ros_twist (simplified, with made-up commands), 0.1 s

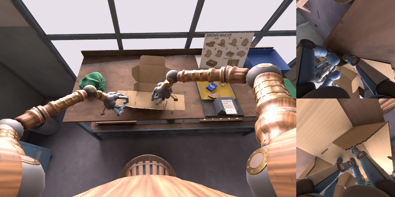R 625 -93 30, 1 27 -96, -2 96 27, 0, tips 0 27 161, 30 5 189, -1 35 190, -32 3 190. L 565 153 31, -6 -73 -68, -15 69 -71, 15, tips 0 0 178, 34 0 132, 0 -34 132, -87 -3 179. Base. Head -2 59. Camera 102 -1 910, 52 -2 -85, -3 -100 0

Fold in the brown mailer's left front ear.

right_twist: {linear: {x: 0.000, y: 0.000, z: 0.000}, angular: {x: 0.00, y: 0.00, z: 0.00}}
right_gripper: {position: 0.000}
right_thumb: {thumb_x: 0.000, thumb_y: 0.000, thumb_z: 0.000}
right_index: {index_x: 0.000, index_y: 0.000, index_z: 0.000}
right_middle: {middle_x: 0.000, middle_y: 0.000, middle_z: 0.000}
right_ring: {ring_x: 0.000, ring_y: 0.000, ring_z: 0.000}
left_twist: {linear: {x: 0.037, y: -0.009, z: 0.018}, angular: {x: -0.01, y: 0.17, z: -0.01}}
left_gripper: {position: 0.015}
left_thumb: {thumb_x: 0.000, thumb_y: 0.000, thumb_z: 0.000}
left_index: {index_x: 0.000, index_y: 0.000, index_z: 0.000}
left_middle: {middle_x: 0.000, middle_y: 0.000, middle_z: 0.000}
left_ring: {ring_x: -0.024, ring_y: 0.008, ring_z: -0.009}
cmd_vel: {linear: {x: 0.000, y: 0.000}, angular: {z: 0.00}}
head: {pan: 0.00, tilt: 0.00}
